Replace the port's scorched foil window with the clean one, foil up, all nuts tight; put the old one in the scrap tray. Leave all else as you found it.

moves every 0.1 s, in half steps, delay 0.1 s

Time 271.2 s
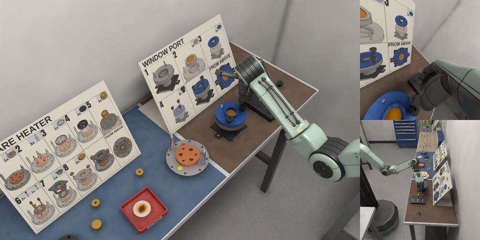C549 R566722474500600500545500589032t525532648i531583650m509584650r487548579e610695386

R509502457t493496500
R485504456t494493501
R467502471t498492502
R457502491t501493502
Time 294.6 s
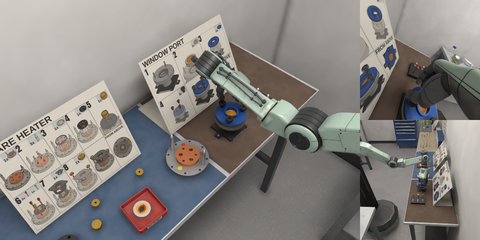C549 R549723471499600502588500547026t541539646i531584650m508584650r487548579e589674395

R461502482t472485503
Rt471482501
Rt481490499
R503500503t503497501
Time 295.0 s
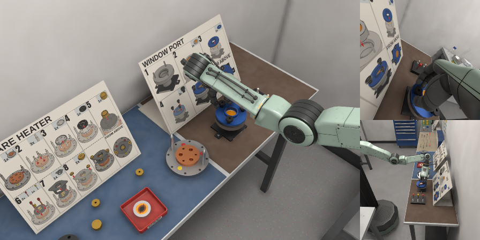C549 R542723468500600500587499549035t512530648i531584650m508584650r487548579e584667396

R504500505t512501502
Rt513502501
R500500500t507502500
R501500502
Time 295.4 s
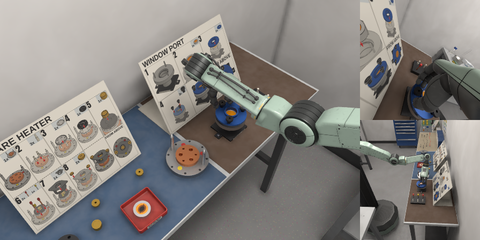C549 R543723469500600500587500549038t515527649i531584650m508584650r487548579e585668396

hold
R501500502
hold
hold
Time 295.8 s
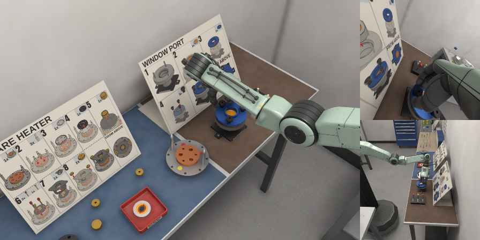C549 R543723469500600500587500549036t519528649i531584650m508584650r487548579e585667396

hold
hold
hold
hold
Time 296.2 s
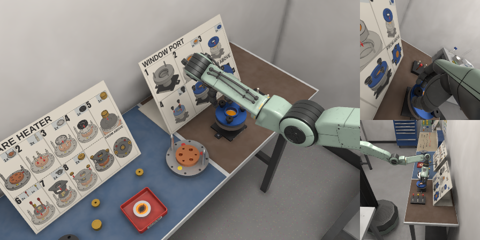C549 R543723469500600500587500549036t519528649i531584650m508584650r487548579e585667396

hold
R498500496
hold
hold
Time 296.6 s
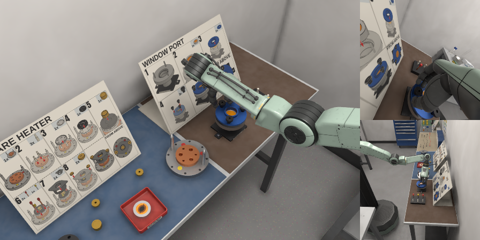C549 R542723469500600500587500549036t519528649i531584650m508584650r487548579e585667396

hold
R508498523
R517496543
R527496543
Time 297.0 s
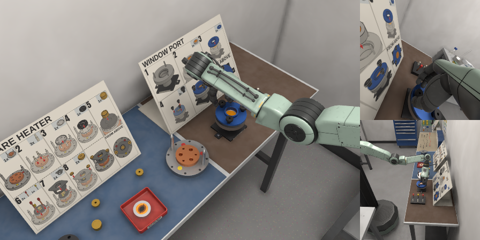C549 R544723472500600500587500549037t520528649i531584650m508584650r487548579e585666397

R536500528
R541500504
R540500482t497504500
R526502465t494503500
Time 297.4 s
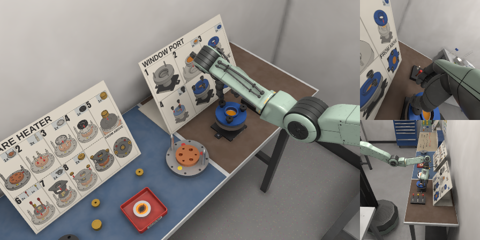C549 R550722477500600500587500549038t524527649i531584650m508584650r487548579e588668399

R508502453t490500500
R482502455t492496500
R463502470t494493500
R456502493t498492501
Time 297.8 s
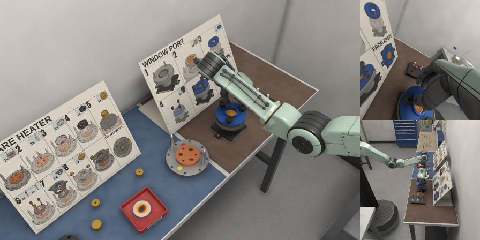C549 R552722469500600500587500549030t517535648i531584650m508584650r487548579e591676394

R461502515t501493501
R478500534t503496501
R498498540t504498500
R520498535t504501500
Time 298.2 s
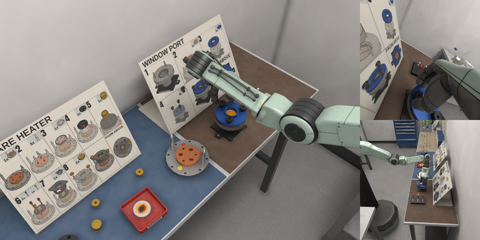C549 R544723473501600500587500549041t516524649i531584650m508584650r487548579e585667397

R535500524t503503500
R541502504t501506499
R541502484t499508499
R528502464t495507499
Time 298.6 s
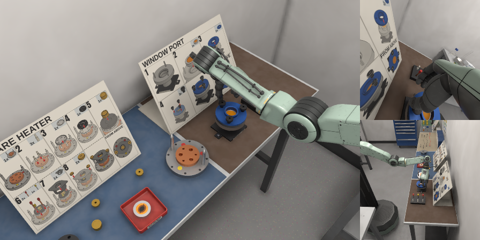C549 R550722477500600500587500549041t527524649i531584650m508584650r487548579e588668399

R510502454t489506499
R485502456t489500500
R463502466t492495501
R454502490t495491502
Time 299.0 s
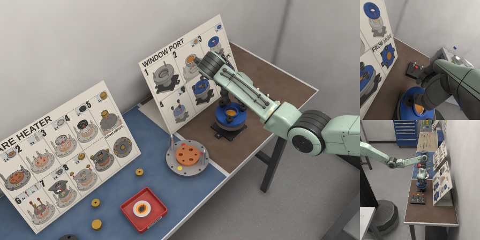C549 R551722469500600501587500549027t517538647i531584650m508584650r487548579e591676395

R457504512t500489502
R474502531t504490502
R496500541t506495501
R521498537t505498500
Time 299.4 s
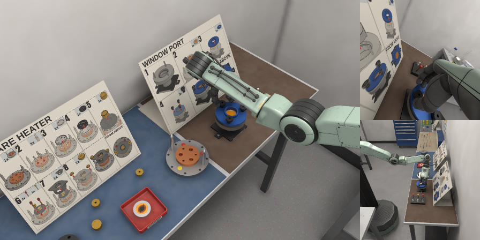C549 R544723472501600500587499549040t515525649i531584650m508584650r487548579e585667397

R535500524t504502500
R541500504t503506500
R541502484t500509499
R529502466t495509499
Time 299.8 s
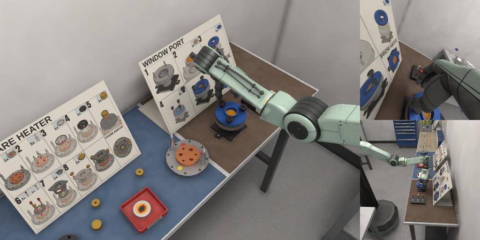C549 R550722477500600500587500549043t527522650i531584650m508584650r487548579e588668399

R512502453t490507499
R488502453t487501500
R464504463t488495500
R452504486t490489501
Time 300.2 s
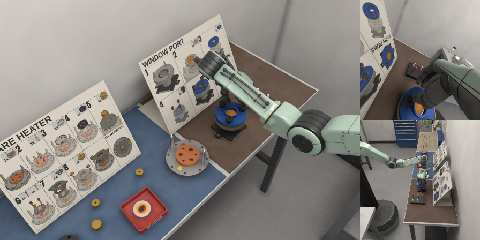C549 R552722470500600501588500548023t521542646i531584650m508584650r487548579e591676395

R451502508t495484502
R466504528t502480504
R489506540t507483504
R517506538t509491502
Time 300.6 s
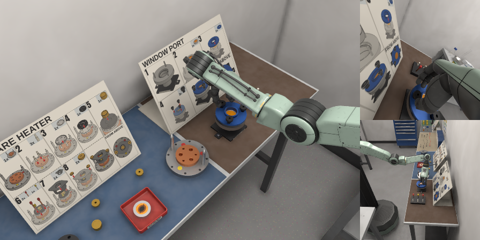C549 R544723472501600500587500549040t511525648i531584650m508584650r487548579e585667397

R535500526t507498501
R543498503t505502501
R540498482t501507500
R527502466t496513499
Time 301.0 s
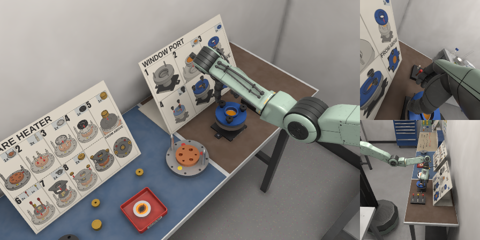C549 R550723476499600500587500549053t528512650i531584650m508584650r487548579e588668399

R514504457t492518499
R498502457t483521498
R483502462t480520498
R467502475t473518497
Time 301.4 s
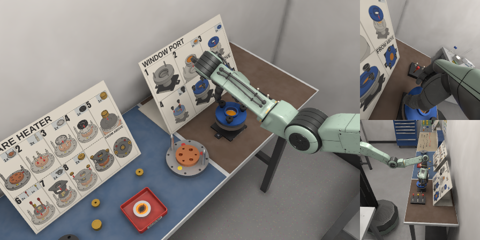C549 R549723471499600501588500548043t541522649i531584650m508584650r487548579e590675395

R459502487t472516497
R473500494t479514496
Rt490508497
Rt496502499
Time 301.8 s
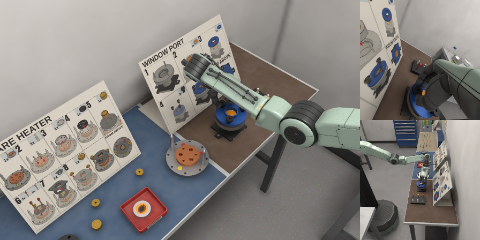C549 R543723468500600500587499549027t511538646i531584650m508584650r487548579e584667396

Rt500498501
R500500500t503496501
R503500501t505495502
R508500503t508493502
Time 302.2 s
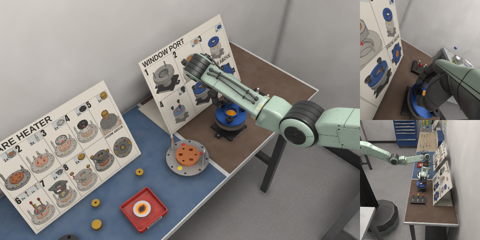C549 R543723469500600500587500549029t511536646i531584650m508584650r487548579e585668396

R511500506t508493502
R511500504
Rt503498501
R503498503t502499500
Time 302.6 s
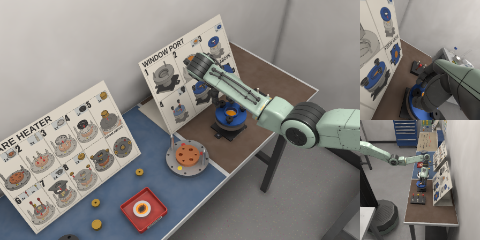C549 R544723469500600500587500549037t518528649i531584650m508584650r487548579e586669396

Rt502500500
R501500502
R500498500t502502500
R500484500
R500472500t501503500
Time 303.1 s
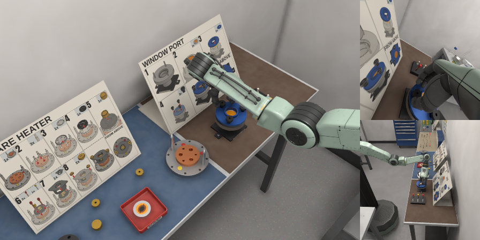C549 R545723470500600500587500549038t520527649i531584650m508584650r487548579e586669396

R493474499
R487484495t499501500
R489492494
Rt499499500
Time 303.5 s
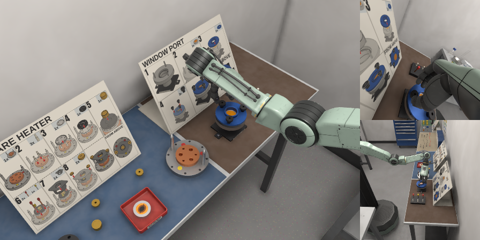C549 R543718469500600500587500549036t521529649i531584650m508584650r487548579e585668396

hold
R500500500
R497500499
hold
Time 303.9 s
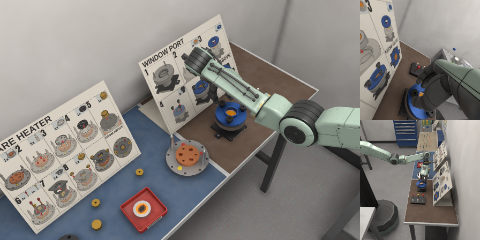C549 R543718469500600500587500549036t520529649i531584650m508584650r487548579e584667396

hold
R503500501
hold
hold
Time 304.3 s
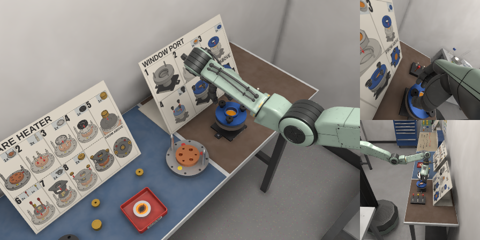C549 R542718469500600500587500549036t520528649i531584650m508584650r487548579e584667396

hold
R500510500
R500520500
R502524499
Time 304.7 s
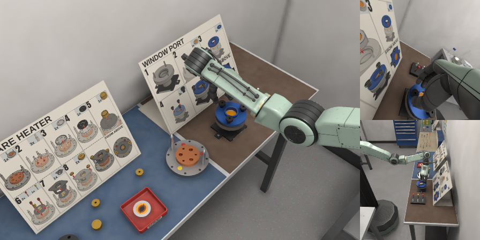C549 R543718469500600500587500549036t520528649i531584650m508584650r487548579e584667396

R503520501
R503514501
hold
R500502500
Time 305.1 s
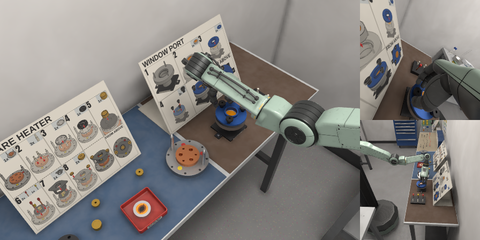C549 R543723469500600500587500549036t520528649i531584650m508584650r487548579e585668396

hold
hold
hold
R507500521
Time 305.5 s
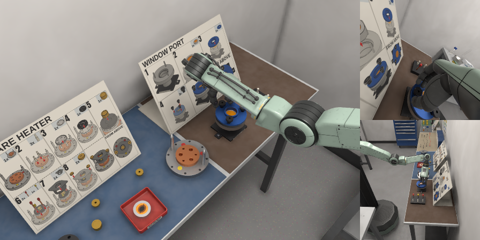C549 R543723469500600500587500549036t520528649i531584650m508584650r487548579e585668396

R514500542
R525498541
R534500529
R542500506t498504499
